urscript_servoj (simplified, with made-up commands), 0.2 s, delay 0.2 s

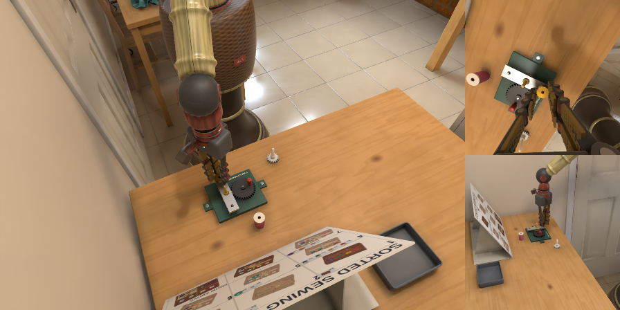R joints 35 45 21 66 1 48 -140, 621 -409 65, 1 1 -100, -97 -25 -1, 24. Torso joints 250. Camera 1016 -604 714, -52 32 -79, 62 78 -9
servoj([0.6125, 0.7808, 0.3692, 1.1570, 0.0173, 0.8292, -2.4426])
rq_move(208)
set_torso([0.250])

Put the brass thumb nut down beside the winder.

servoj([0.6123, 0.7757, 0.3650, 1.1573, 0.0130, 0.8415, -2.4328])
rq_move(218)
